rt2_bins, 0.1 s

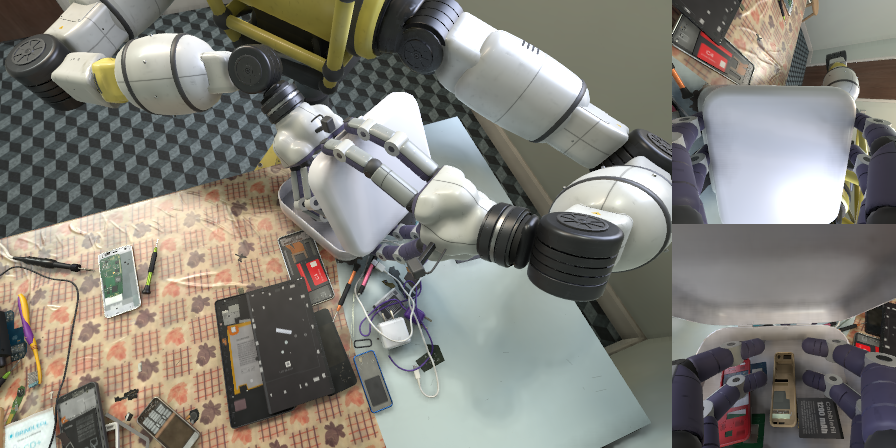R 401 397 51, 14 81 -57, 98 -18 0, 56, tips 29 -41 218, 29 40 219, -29 43 219, -29 -41 219. L 436 419 168, -9 -86 -50, -11 -49 87, 202, tips 29 122 230, 29 -129 226, -29 -130 226, -29 123 229. Camera 743 528 720, -37 -19 -91, -53 85 3

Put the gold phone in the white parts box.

0 128 126 134 128 128 128 184 128 128 128 128 128 128 128 128 128 128 128 128 128 128 128 128 128 128 0 128 128 128 128 128 128 128 128 128 128 128 128
